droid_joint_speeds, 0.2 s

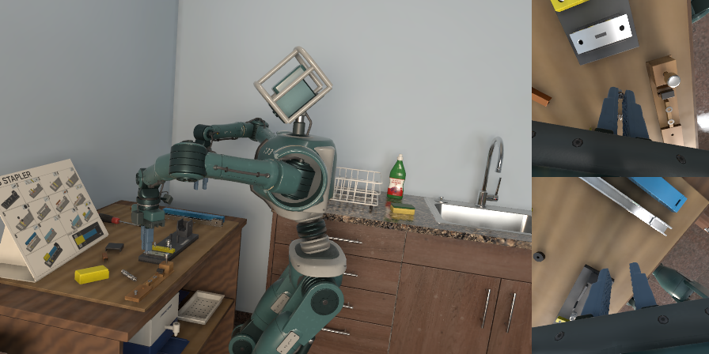R joints 125 72 -119 125 -79 88 -70, 356 -299 182, 0 0 -100, -86 -50 0, 25. L joints 102 30 -115 98 -82 70 109, 463 124 81, -1 0 -100, -71 71 0, 8. Torso joints 386. Base. Camera 185 1453 577, -4 -98 -19, -100 3 9

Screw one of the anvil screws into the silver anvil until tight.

[0.01, -0.01, 0.01, 0.00, 0.02, 0.01, 0.01, 0.77, -0.10, -0.70, 0.06, -0.49, 0.14, -0.02, 1.66, 1.00, -0.006, 0.000, 0.000, 0.00]
